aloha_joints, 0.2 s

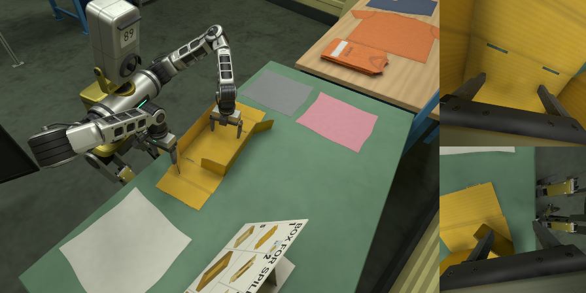R joints 141 35 -116 130 -55 72 -7, 289 -112 878, 3 0 -100, -100 6 -3, 81. L joints 127 34 -124 106 -63 73 -26, 420 148 835, 0 0 -100, 99 10 0, 109. Torso joints 218. Base. Camera 729 -552 1622, -28 59 -76, 89 45 2
[2.218, 0.599, -2.159, 1.845, -1.096, 1.277, -0.453, 1.00, 2.465, 0.618, -2.028, 2.270, -0.961, 1.254, -0.120, 0.73, 0.218, 0.000, 0.000, 0.000]

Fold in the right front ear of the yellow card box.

[2.199, 0.597, -2.174, 1.849, -1.114, 1.249, -0.438, 1.00, 2.450, 0.553, -2.022, 2.217, -0.933, 1.237, -0.130, 0.80, 0.217, 0.000, 0.000, 0.000]
